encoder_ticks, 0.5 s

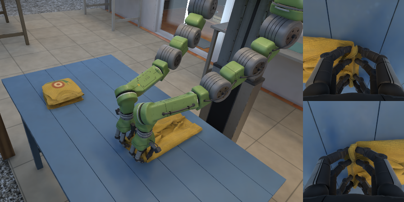R joints -14 39 17 28 150 105 -17, 614 -46 15, -6 5 -100, -100 3 6, 9, tips 18 -13 144, 18 12 144, -18 13 144, -18 -13 145. L joints -13 42 7 38 149 109 -20, 617 58 14, -6 -5 -100, 100 3 -6, 6, tips 19 12 144, 18 -10 143, -18 -11 145, -18 11 145. Torso joints 741. Base. Camera 1064 535 775, -57 -58 -58, -76 64 10
1885,2493,2243,2364,3760,3240,1855,9,18,-13,144,18,12,144,-18,13,144,-18,-13,145,1901,2526,2124,2482,3740,3286,1818,6,19,12,144,18,-10,143,-18,-11,145,-18,11,145,741,0,0,2048

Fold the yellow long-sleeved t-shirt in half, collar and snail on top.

1885,2494,2237,2361,3765,3234,1856,32,18,-24,147,18,25,147,-18,24,147,-18,-24,146,1903,2528,2118,2476,3747,3279,1820,32,18,24,147,18,-25,147,-18,-24,147,-18,24,146,740,0,0,2048
